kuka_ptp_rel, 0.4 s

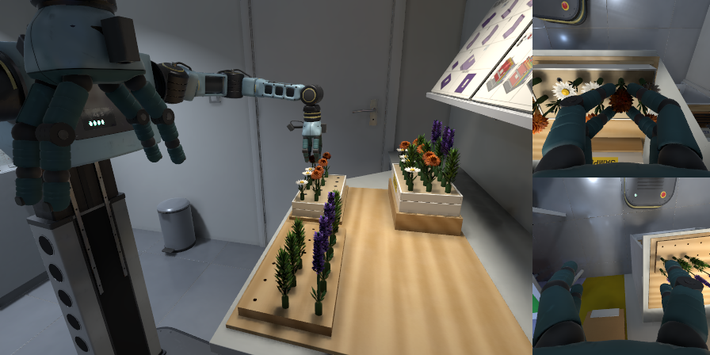R joints 138 55 -124 107 -64 90 134, 439 -250 346, 0 0 -100, 0 100 0, 112, tips 19 -66 131, 19 66 131, -19 66 131, -19 -66 131. L joints 62 86 -71 88 89 -81 -84, 417 531 153, 0 0 -100, -9 100 0, 13, tips 19 15 131, 19 -15 131, -19 -15 130, -19 15 131. Torso joints 728. Base. Camera 685 -422 413, -41 85 -32, 91 42 -6

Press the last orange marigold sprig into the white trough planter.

R: PTP_REL {A1 0.06, A2 0.08, A3 -0.01, A4 0.19, A5 -0.03, A6 -0.02, A7 0.11}
L: PTP_REL {A1 -0.14, A2 0.33, A3 0.01, A4 0.28, A5 0.12, A6 0.16, A7 -0.04}
L: GRIP(18.5)
L: SET_thumb({thumb_x 0.3, thumb_y 7.9, thumb_z 1.1})
L: SET_index({index_x -1.0, index_y -10.2, index_z 2.4})
L: SET_middle({middle_x -1.0, middle_y -10.7, middle_z 2.5})
L: SET_ring({ring_x -1.0, ring_y 11.4, ring_z 3.1})
